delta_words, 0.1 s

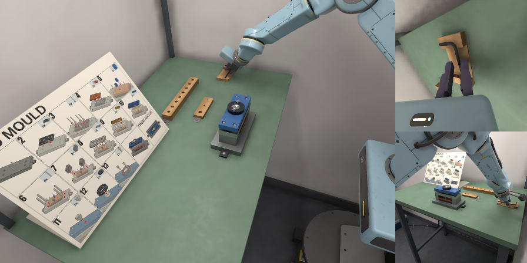R 107 547 892, -34 83 43, 78 51 -36, 14. Camera 570, -5 71 70, 100 6 0

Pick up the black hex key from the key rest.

R right 0 close 14
